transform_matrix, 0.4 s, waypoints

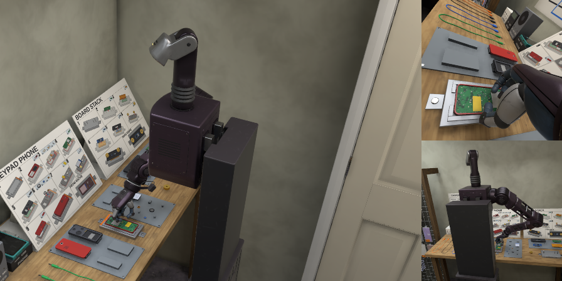R 276 -80 886, -15 10 -98, 51 86 1, 11, tips 14 22 90, 15 54 91, 5 36 62, -8 34 55, -18 33 49. Base. Camera -373 1086 2077, 25 -81 -53, -93 -34 9
matrix: -0.848 0.508 -0.149 0.276 0.498 0.861 0.102 -0.080 0.180 0.012 -0.984 0.886; gripper: 0.011; thumb: 0.014 0.022 0.090; index: 0.015 0.054 0.091; middle: 0.005 0.036 0.062; ring: -0.008 0.034 0.055; little: -0.018 0.033 0.049
base: 0.000 0.000 0.000

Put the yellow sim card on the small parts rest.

matrix: -0.558 0.827 -0.068 0.269 0.818 0.562 0.120 -0.087 0.138 0.012 -0.990 0.888; thumb: 0.014 0.022 0.091; index: 0.015 0.057 0.092; ring: -0.009 0.034 0.055; little: -0.017 0.033 0.050
